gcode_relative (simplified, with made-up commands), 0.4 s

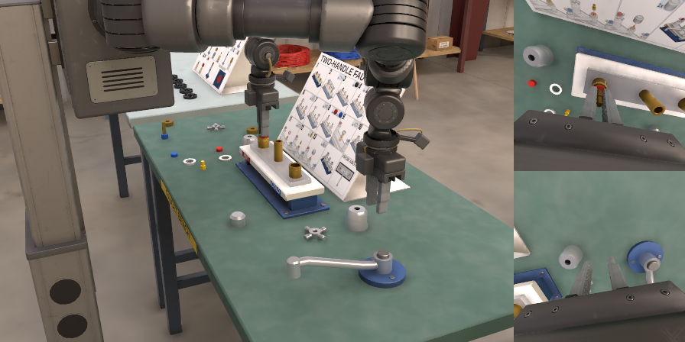R 515 -269 952, 0 0 -100, 1 -100 0, 29. L 432 162 978, 0 0 -100, 1 -100 0, 11. Base. Camera -69 -1150 1505, 31 85 -42, 94 -35 -2

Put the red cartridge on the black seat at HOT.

T2 G91 G1 X0.3 Y0.0 Z-0.4 A0.0 B0.0 C0.0 S25.7
